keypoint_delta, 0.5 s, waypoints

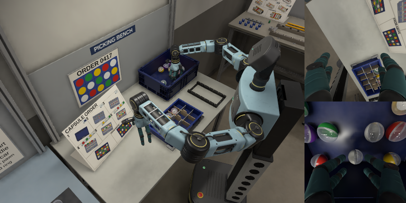R 178 1069 1273, 11 99 -9, 66 0 75, 42, tips 18 -29 131, 19 29 131, -19 29 131, -19 -29 131. L -56 910 662, 0 100 0, -40 0 92, 112, tips 19 66 131, 19 -66 131, -19 -66 131, -19 66 131. Base. Camera 1160, 0 72 69, 100 0 0

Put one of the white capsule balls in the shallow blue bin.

R506541495498500498504499505i500499500m500500500r500501500 L500500499500500500500500500t500500500i500500500m500500500r500500500 B500500501
